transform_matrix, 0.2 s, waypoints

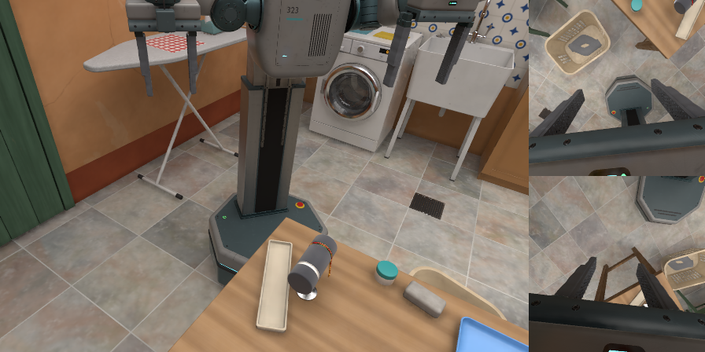R 416 -435 1133, -1 1 -100, 2 100 1, 77. L 553 67 1184, 0 0 -100, 0 -100 0, 128. Camera 1129 -483 1418, -76 29 -58, 31 95 8
right matrix: -1.000 0.019 -0.008 0.416 0.018 1.000 0.014 -0.435 0.008 0.014 -1.000 1.133; gripper: 0.077
left matrix: 1.000 0.000 -0.002 0.553 0.000 -1.000 0.002 0.067 -0.002 -0.002 -1.000 1.184; gripper: 0.128

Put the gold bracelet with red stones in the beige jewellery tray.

right matrix: -0.988 0.150 -0.026 0.418 0.147 0.985 0.094 -0.433 0.040 0.089 -0.995 1.119; gripper: 0.037
left matrix: 1.000 0.000 -0.001 0.553 0.000 -1.000 0.001 0.067 -0.001 -0.001 -1.000 1.184
